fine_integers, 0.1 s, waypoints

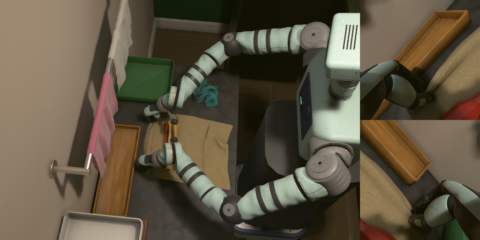R 604 -76 15, 1 1 -100, 100 2 1, 1, tips 11 27 105, 16 40 105, 4 41 105. L 596 125 15, 2 1 -100, -100 -1 -2, 1, tips 13 -27 105, 19 -41 105, 4 -42 106. Base. Camera 439 671 1471, 3 -46 -89, -100 -9 2
60379,-7550,1464,21923,22430,243,124,1110,2677,10466,1563,4024,10472,352,4097,10528,59565,12469,1498,-22256,21950,-126,149,1299,-2745,10456,1873,-4138,10528,414,-4170,10583,0,0,0

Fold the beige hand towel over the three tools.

59881,-7597,2964,21935,22426,246,0,1463,4584,9842,1641,2882,9991,403,3451,10202,59067,12423,2998,-22263,21945,-145,0,1438,-4562,9846,1665,-3065,10066,412,-3622,10251,-20,-2,0
